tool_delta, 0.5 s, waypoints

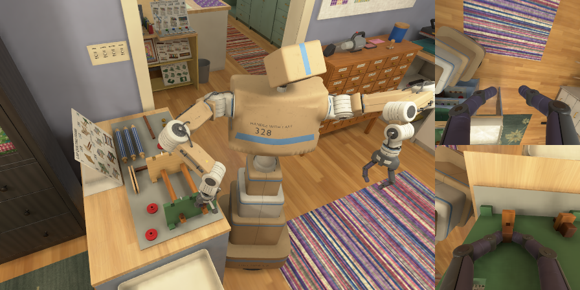R -31 1016 675, -11 96 27, -90 2 -44, 9, tips 0 -14 145, 0 12 146. L 648 794 640, 0 99 -17, 59 -14 -79, 34, tips 0 26 146, 0 -25 147. Base. Camera 1116, 2 69 73, 100 -3 0

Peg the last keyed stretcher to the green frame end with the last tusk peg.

R504500512500500500491t500527485i500460473 L500500500500500500500i500500500 B500500500
